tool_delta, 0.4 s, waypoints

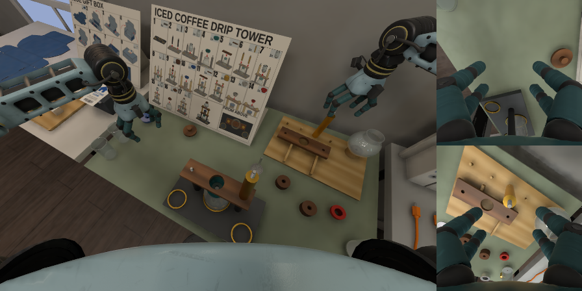R 403 409 394, -1 100 0, 100 1 2, 70, tips 19 -43 131, 19 43 131, -19 43 131, -19 -43 131. L -239 442 341, 0 100 0, 71 0 71, 62, tips 19 39 131, 19 -39 131, -19 -39 131, -19 39 131. Base. Head 0 58. Camera 1334, 0 85 53, 100 0 0

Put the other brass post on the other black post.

R500501542500500500473t500514500i500486500m500486500r500515500 L500500500500501501501i500500500m500501500r500500500 B500500500 E499499
